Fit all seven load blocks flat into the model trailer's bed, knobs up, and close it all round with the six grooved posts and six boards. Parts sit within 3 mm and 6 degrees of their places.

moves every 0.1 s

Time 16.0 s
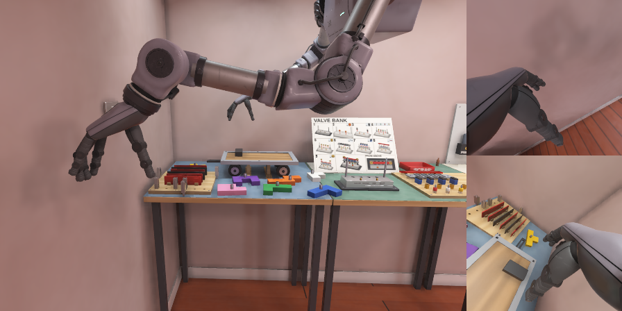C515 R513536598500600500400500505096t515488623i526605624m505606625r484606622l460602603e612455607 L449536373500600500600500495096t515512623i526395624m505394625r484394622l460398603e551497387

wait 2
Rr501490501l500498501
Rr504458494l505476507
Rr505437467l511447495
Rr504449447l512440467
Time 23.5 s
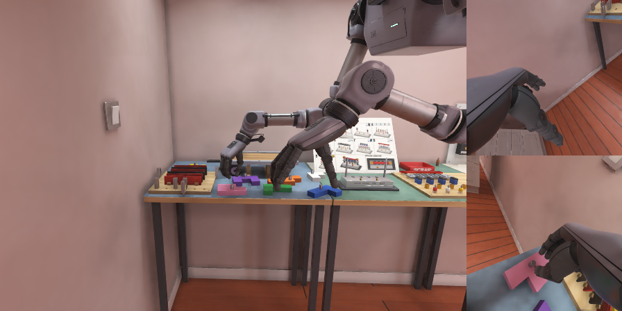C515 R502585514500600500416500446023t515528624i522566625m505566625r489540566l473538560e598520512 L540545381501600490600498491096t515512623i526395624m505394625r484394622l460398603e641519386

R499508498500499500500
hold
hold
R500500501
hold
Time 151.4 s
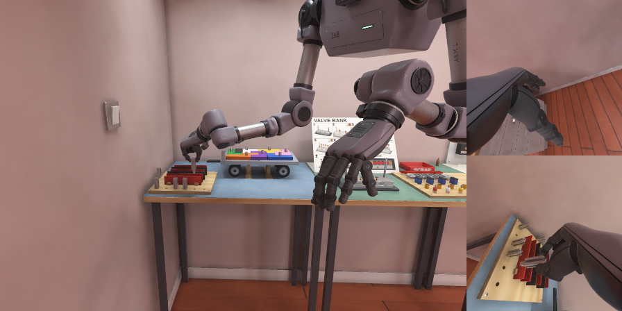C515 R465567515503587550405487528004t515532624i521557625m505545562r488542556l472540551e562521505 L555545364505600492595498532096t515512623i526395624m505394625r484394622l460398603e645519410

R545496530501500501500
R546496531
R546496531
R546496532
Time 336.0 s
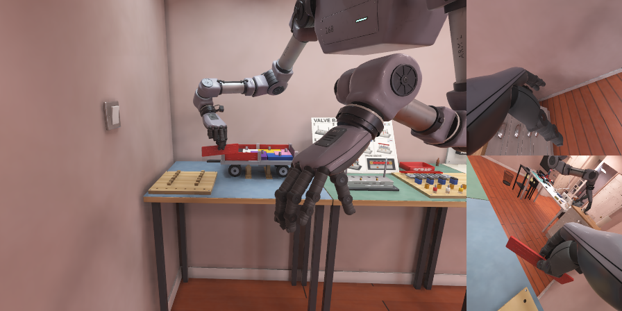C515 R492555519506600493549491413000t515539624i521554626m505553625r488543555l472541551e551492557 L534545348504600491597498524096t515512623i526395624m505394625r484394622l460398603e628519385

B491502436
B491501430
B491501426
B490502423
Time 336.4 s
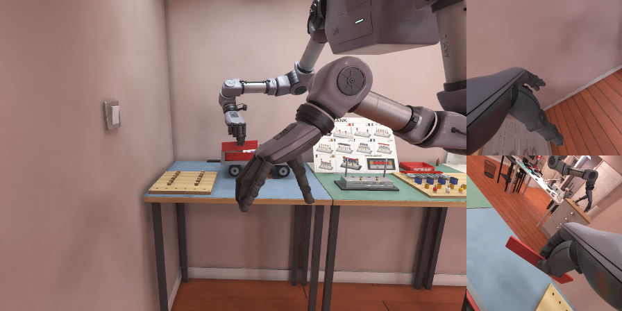C515 R514555539504600492529491405000t515539624i521554625m505554625r488543555l472541551e579492564 L520545362502600491600498503096t515512623i526395624m505394625r484394622l460398603e619519380

B490502426
B490502429
B491502434
B493502443
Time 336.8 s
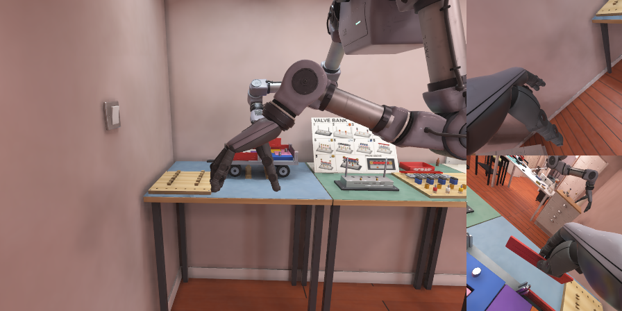C515 R540555554502600491509491401000t515539624i521554625m505554625r488543555l472541551e610492565 L509545380501600490598498482096t515512623i526395624m505394625r484394622l460398603e609519376

B494501452
B495501464
B497500477
hold
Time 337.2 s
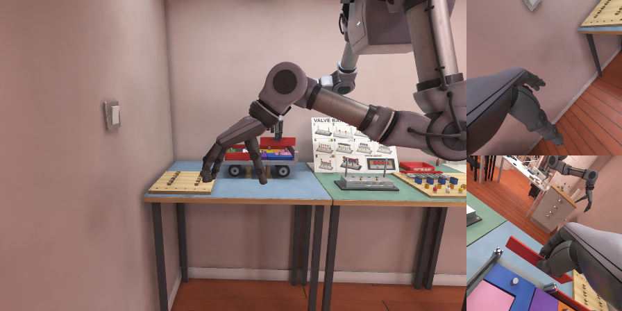C515 R555555559501600491497491400000t515539624i521554625m505554625r488543555l472541551e626492563 L504545391499600490596498471096t515512623i526395624m505394625r484394622l460398603e604519375

hold
hold
hold
hold
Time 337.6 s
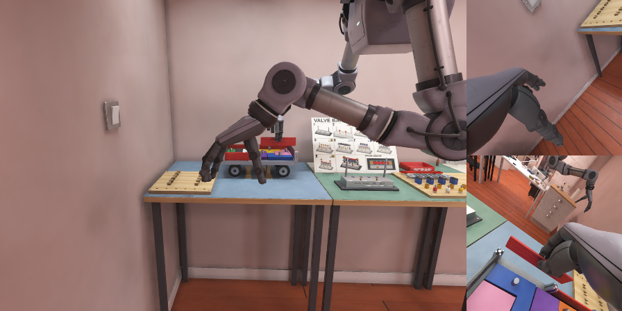C515 R555555559501600491497491400000t515539624i521554625m505554625r488543555l472541551e625493563 L504545391499600490596498471096t515512623i526395624m505394625r484394622l460398603e604519375

hold
R500505500
R501509501
R501511501
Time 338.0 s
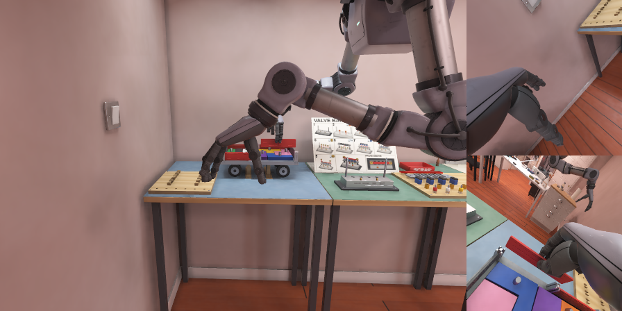C515 R555558560501600491497491400000t515539624i521554625m505554625r488543555l472541551e625494562 L504545391499600490596498471096t515512623i526395624m505394625r484394622l460398603e604519375

R501509501
R500505500
hold
hold
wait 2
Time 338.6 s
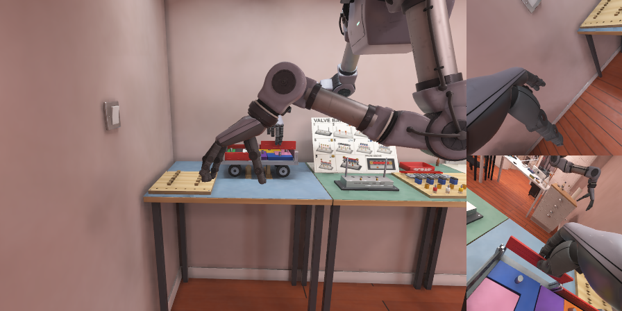C515 R555560560501600491497491400000t515539624i521554625m505554625r488543555l472541551e624496560 L504545391499600490596498471096t515512623i526395624m505394625r484394622l460398603e604519375

R500502501
R499505501501499500500
R499506500
R499506499
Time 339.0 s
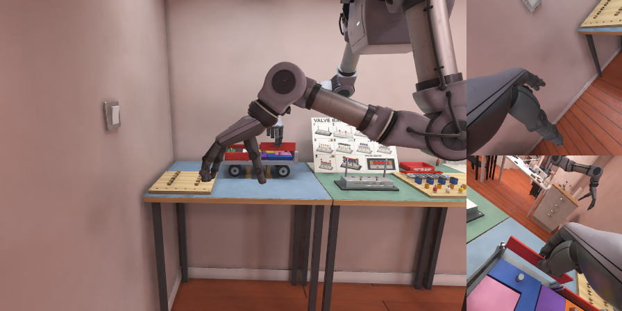C515 R555562560501600492498492400000t515539624i521554625m505554625r488543555l472541551e623497559 L504545391499600490596498471096t515512623i526395624m505394625r484394622l460398603e604519375

R500506500
R500507500
R500509500
R500512500
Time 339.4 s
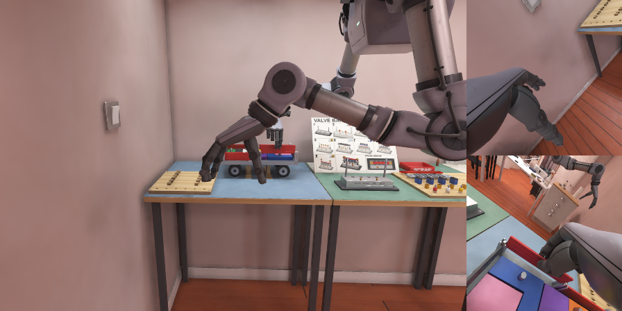C515 R555565560501600492498492400000t515539624i521554625m505554625r488543555l472541551e622499557 L504545391499600490596498471096t515512623i526395624m505394625r484394622l460398603e604519375

R500514500
R500514500
R500513500
R500512500
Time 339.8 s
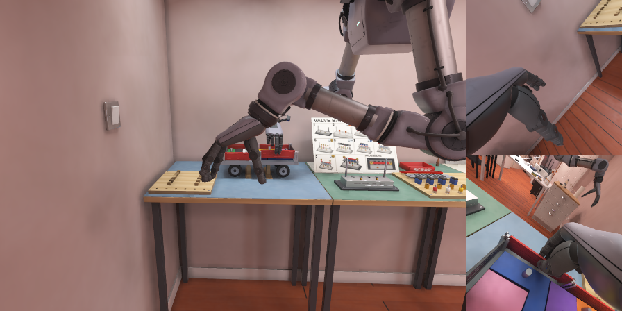C515 R555571560501600491498491400000t515539624i521554625m505554625r488543555l472541551e620503554 L504545391499600490596498471096t515512623i526395624m505394625r484394622l460398603e604519375

R500510500t500511496
R500508500
hold
hold
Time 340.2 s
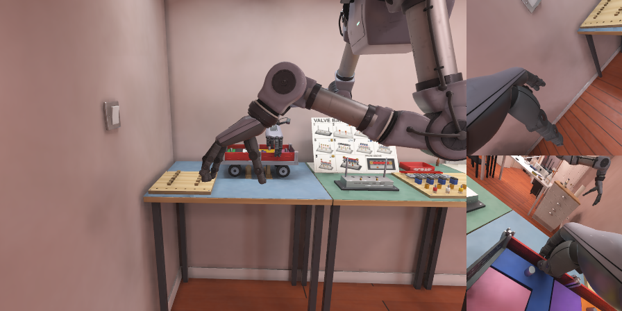C515 R555574560501600492498492400000t515539624i521554625m505554625r488543555l472541551e618504552 L504545391499600490596498471096t515512623i526395624m505394625r484394622l460398603e604519375

hold
hold
Rt501505498i500496498m500498499
R500501499t501500500i500499500m500499500
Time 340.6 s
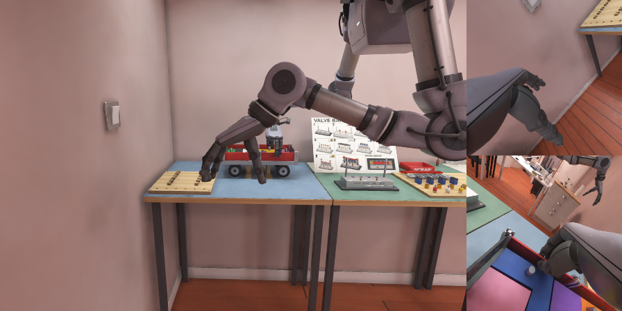C515 R555574560501600492498492400000t515539624i521554625m505554625r488543555l472541551e618504552 L504545391499600490596498471096t515512623i526395624m505394625r484394622l460398603e604519375

Rt500499500i500501500m500501500
R500500498
Rt499500500i500501500m500502500
Rt500499500i500502500
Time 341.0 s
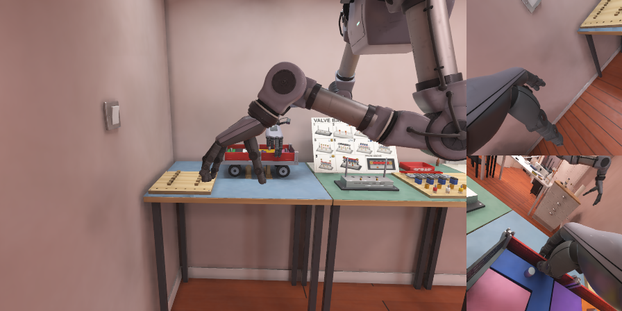C515 R555574559501600492498492400003t514537624i521555625m505556625r488543555l472541551e619504552 L504545391499600490596498471096t515512623i526395624m505394625r484394622l460398603e604519375

Rt500496500i500505500m500504500
Rt500495500i500504500m500504500
R500500499t500497500r500500501
Rt500499500i500502500m500502500r500498505l500498504
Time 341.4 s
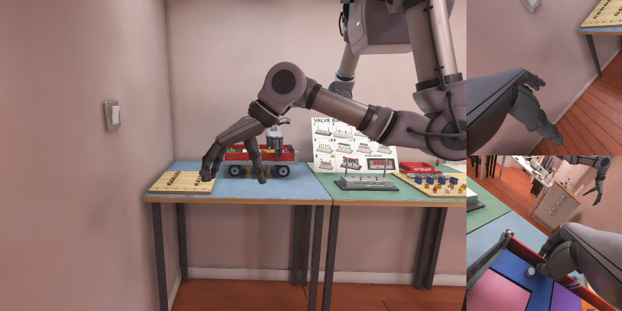C515 R555574559501600492498492400011t514533624i522560625m505560625r488543556l472541551e619505552 L504545391499600490596498471096t515512623i526395624m505394625r484394622l460398603e604519375

R500499500r500499505l500499504
R500493503501500501500m500501500r500499505l500499504
R500484506t501498500i500502500m500502500r500499505l500499504
R501473510502500500500t501495500i500505500m500505500r500499505l500499504
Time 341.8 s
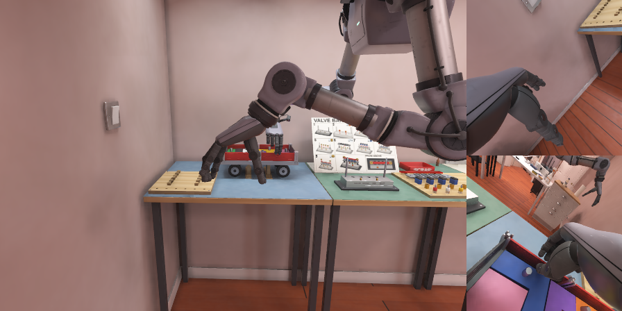C515 R555569561501600493498493400014t515532624i522562625m505561625r489541563l473539557e620502554 L504545391499600491596498471096t515512623i526395624m505394625r484394622l460398603e604519375

R500464513502500500500t500492500i501508500m500508500r500499504l500499503
R500456516502500500500t500490500i501510500m500510500l500499502
R500453517503500500500t500489500i501511500m500511500
R501456516503500500500t500488500i501511500m500511500
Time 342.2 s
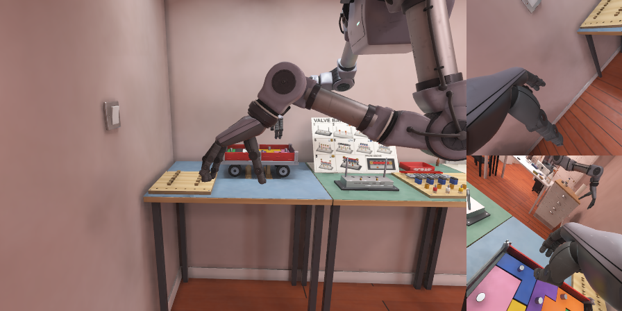C515 R555550568501600498498498400038t515521624i523574625m505574625r489540566l473537559e625489566 L504545391499600491596498471096t515512623i526395624m505394625r484394622l460398603e604519375

R500461513502500501500t500488500i501511500m500511500
R500472509t500488500i501511500m500511500
R500481507501500500500t500489500i501510500m500510500
R500492503m500507500
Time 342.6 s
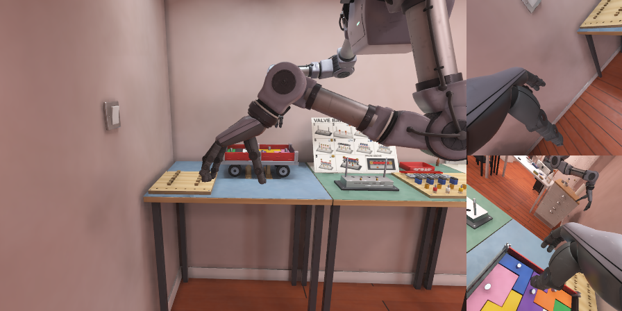C515 R555539572500600501498501400066t515506624i524587625m505587625r489540566l473537559e627474574 L504545391499600491596498471096t515512623i526395624m505394625r484394622l460398603e604519375

hold
R500500500t500499500
hold
hold
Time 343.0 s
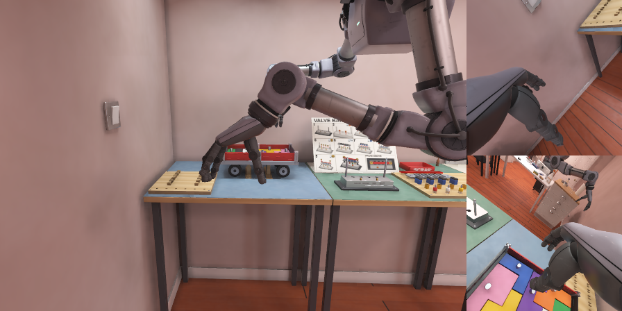C515 R555539572500600500498500400070t515504624i524589625m505589625r489540566l473537559e627474575 L504545391499600490596498471096t515512623i526395624m505394625r484394622l460398603e604519375

hold
hold
hold
hold
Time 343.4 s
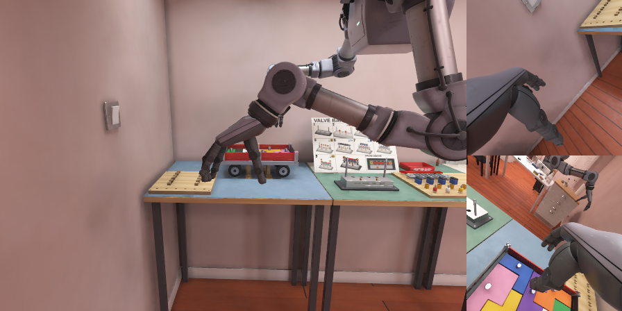C515 R555539572500600500498500400070t515504624i524589625m505589625r489540566l473537559e627474575 L504545391499600490596498471096t515512623i526395624m505394625r484394622l460398603e604519375

done
